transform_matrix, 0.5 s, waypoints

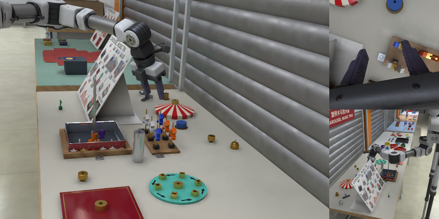R 805 52 140, 35 21 -91, 52 -85 0, 55. Base. Camera 443 -1183 509, 29 90 -31, 96 -29 7
matrix: 0.776 0.521 0.355 0.805 0.475 -0.853 0.214 0.052 0.415 0.002 -0.910 0.140; gripper: 0.055
base: 0.000 0.000 0.000

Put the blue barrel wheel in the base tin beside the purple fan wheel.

matrix: 0.411 0.901 0.138 0.895 0.858 -0.434 0.276 0.055 0.309 0.005 -0.951 0.094
